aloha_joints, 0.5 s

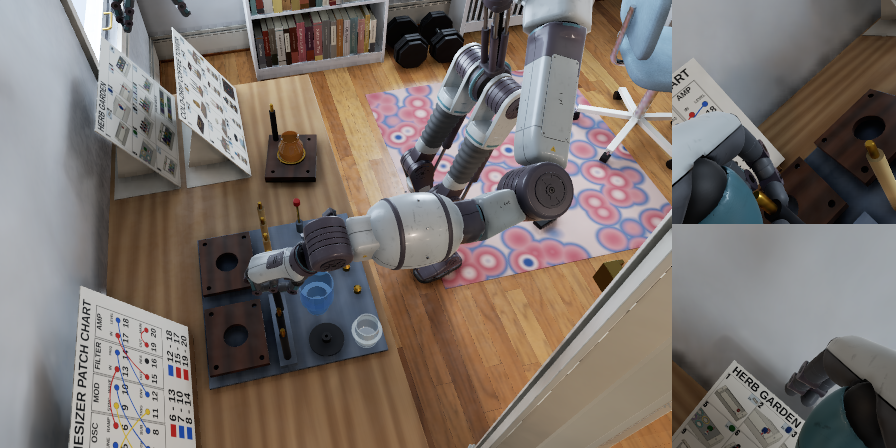R joints 93 45 -71 92 -121 78 -135, 817 -219 462, 0 0 -100, 100 0 0, 119, tips 21 -14 152, 30 130 154, 6 130 155. L joints 46 47 -28 77 66 -59 -20, 782 438 163, 3 -1 -100, -90 44 -4, 2, tips 23 -41 132, 29 -73 135, 9 -54 82. Torso joints 556. Base. Camera 881 1011 1162, -24 -55 -80, -91 41 -1
[0.797, 0.819, -0.491, 1.345, 1.150, -1.032, -0.355, 0.02, 0.023, -0.041, 0.132, 0.029, -0.073, 0.135, 0.009, -0.054, 0.082, 1.621, 0.777, -1.238, 1.605, -2.110, 1.366, -2.351, 1.00, 0.021, -0.014, 0.152, 0.030, 0.130, 0.154, 0.006, 0.130, 0.155, 0.556, 0.000, 0.000, 0.000]

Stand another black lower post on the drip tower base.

[0.809, 0.834, -0.486, 1.395, 1.144, -1.068, -0.309, 0.00, 0.026, -0.056, 0.126, 0.030, -0.058, 0.127, 0.009, -0.056, 0.078, 1.621, 0.778, -1.237, 1.607, -2.110, 1.366, -2.351, 1.00, 0.021, -0.014, 0.152, 0.030, 0.130, 0.154, 0.006, 0.130, 0.155, 0.557, 0.000, 0.000, 0.000]
